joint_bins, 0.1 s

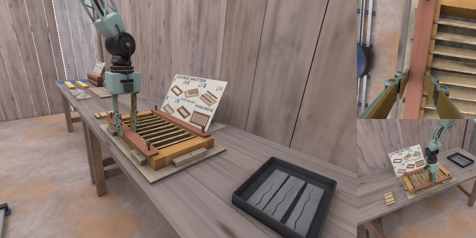R joints -10 47 103 0 30 -80, 797 135 74, 0 0 -100, 100 0 0, 43. Torso joints 195. Camera 526 -575 388, 58 74 -34, 79 -61 3

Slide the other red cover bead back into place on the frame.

128 128 127 128 129 128 49 128
